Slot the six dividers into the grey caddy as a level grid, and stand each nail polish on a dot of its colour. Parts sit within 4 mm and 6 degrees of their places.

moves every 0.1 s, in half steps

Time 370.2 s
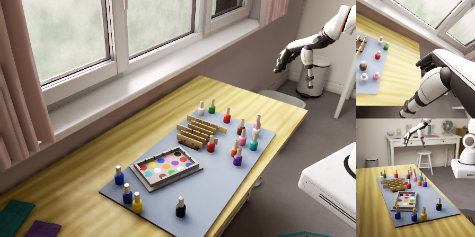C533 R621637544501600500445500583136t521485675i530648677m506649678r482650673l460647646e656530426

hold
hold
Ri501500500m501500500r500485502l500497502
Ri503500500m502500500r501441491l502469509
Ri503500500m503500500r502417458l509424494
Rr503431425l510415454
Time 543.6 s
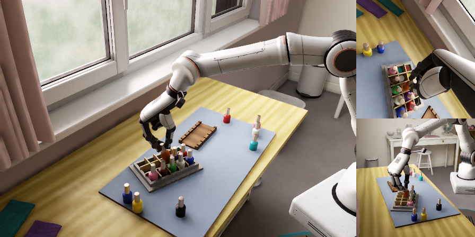C533 R492669467522597496404522519004t521552676i534579679m509575677r486561580l469559572e609574443

Rt502508498m499500500
hold
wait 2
R503496500
Rt503509497m501499500
hold
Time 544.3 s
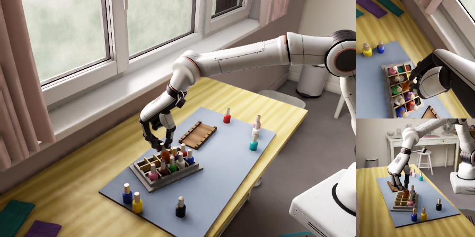C533 R492669467522597496404522519004t521552676i534579678m508575677r486561580l469559572e609574443

hold
R504500501t502510497i497490497
R506504499t502511497
R504506501
R499504502499500502500
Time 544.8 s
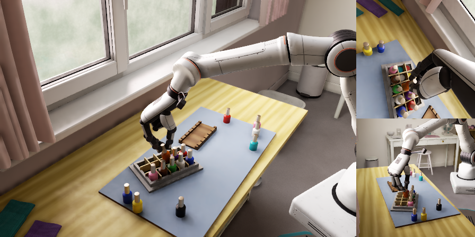C533 R492670467522597496404522519004t521552676i534579679m509575677r486561580l469559572e609574443

R499502502499502504500
R506502499503502510500
R514500498504500515500
R515502496502500517500i498489496
R514504498504500515500
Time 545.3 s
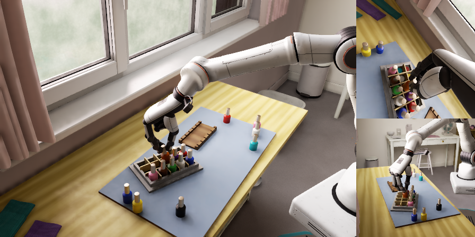C533 R493671467512599497403513519004t521552676i534579679m509575677r486561580l469559572e615571442

R514506498503500512500
R512504497502500511500
R511506498503500510500
R508508499502500507500
R506508499
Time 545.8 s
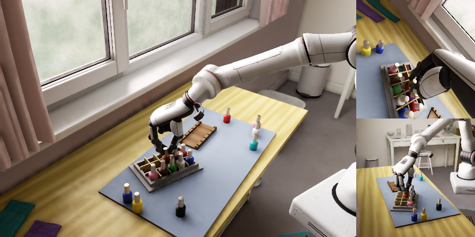C533 R495674466503600500402503519004t521552676i534578679m509575677r486561580l469559572e620568441

R503508500499500502500
R503510500
R504510501
R504508501500500503500
R503504500
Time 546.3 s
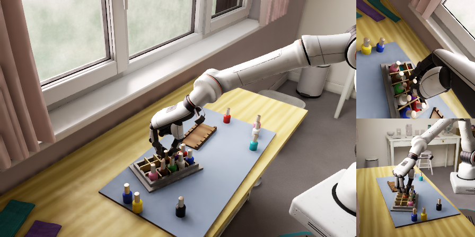C533 R495676466502600500402502519004t521552676i534578679m509575677r486561580l469559572e620568441

Rt503512496i497489495
hold
hold
R503500500500502500500t502509497i498491497
R503500500500504500500t501503499i499497499
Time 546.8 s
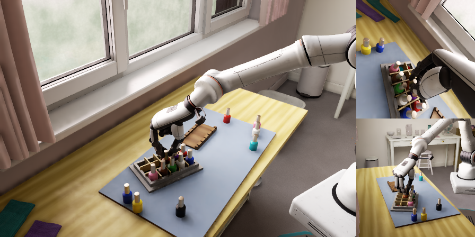C533 R495677466501600500402501520004t521552676i534578678m509575677r486561580l469559572e620568441

R503500500500506500500t500499500i500501500m500501500
Rt500499500i500501500m500502500
R503498500500502500500t500498500i500502500m500503500
R503492500t500498500i500502500m500503500
R501476498t500495500i500507500m500508501r500499502l500499502
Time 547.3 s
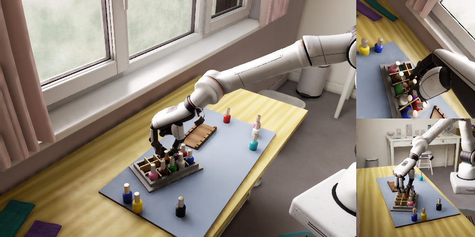C533 R496676466501600500403501523009t521549676i535581678m509578677r486561580l469559572e620568441

R506460502t500490500i499512500m500514501r500498506l500500504
R532456517t501490501i499511500m500514501r500498505l501497507
R561460536t501494500r500498509l501499504
R584472548t500499500l501498506
R593486553r500499507l501498505
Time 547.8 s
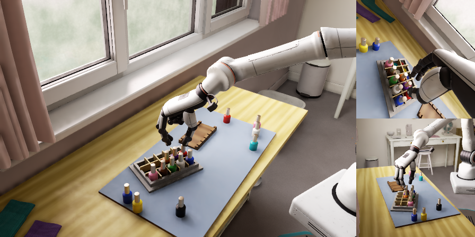C533 R506667473500600500403501523033t521539676i534593678m509593678r486557590l469557580e632564440

R599496555501498498500r500500503
R600498556r500500502l500500502
R599498558l500500501
R599500558500498497500
R599502558
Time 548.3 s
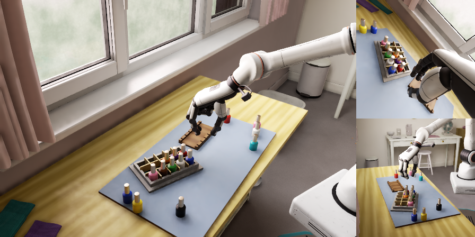C533 R533666488500600500402500522033t521539676i534594678m509594678r486557594l469555584e648561436

R599502558
R599502558500498497500
R599502558
R598502559
R598504559501500498500
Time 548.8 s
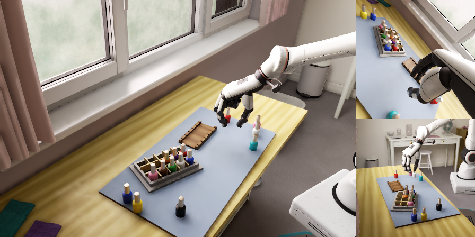C533 R559667503500600500402500521033t521539676i534594678m509594678r486557594l469555584e656560431

R599506558501498498500
R596506555
R587508551
R575510544
R553514533
